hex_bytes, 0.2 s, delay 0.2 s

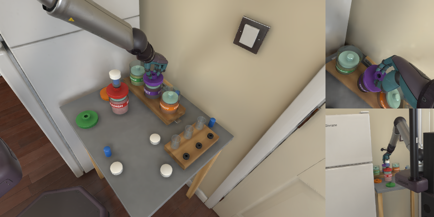R -7 485 631, -1 100 4, 63 -3 78, 22, tips 14 29 124, 24 66 125, 5 65 124, -10 43 56, -22 41 51. Camera 630, 5 74 67, 100 -7 0

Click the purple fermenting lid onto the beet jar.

7F980D7A9800800800EDC800800800800800800800800800800800800800800800
